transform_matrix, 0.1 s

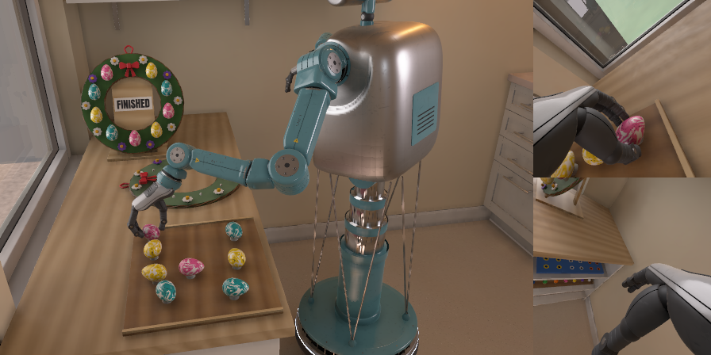R 442 -203 202, 0 0 -100, 100 0 0, 96, tips 15 -12 123, 21 106 124, 4 106 125. L 299 660 45, 0 0 -100, -37 -93 0, 41, tips 15 -17 125, 24 -74 126, 7 -74 125. Base. Camera -621 1267 719, 58 -69 -44, -77 -64 -1
right matrix: -0.001 1.000 0.000 0.442 1.000 0.001 0.000 -0.203 0.000 0.000 -1.000 0.202; gripper: 0.096; thumb: 0.015 -0.012 0.123; index: 0.021 0.106 0.124; middle: 0.004 0.106 0.125
left matrix: 0.929 -0.369 0.000 0.299 -0.369 -0.929 0.002 0.660 -0.001 -0.002 -1.000 0.045; gripper: 0.041; thumb: 0.015 -0.017 0.125; index: 0.024 -0.074 0.126; middle: 0.007 -0.074 0.125
base: 0.000 0.000 0.000

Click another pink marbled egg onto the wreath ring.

left matrix: 0.930 -0.367 0.002 0.299 -0.367 -0.930 0.003 0.660 0.001 -0.004 -1.000 0.045; gripper: 0.033; thumb: 0.015 -0.022 0.125; index: 0.024 -0.068 0.126; middle: 0.007 -0.069 0.125
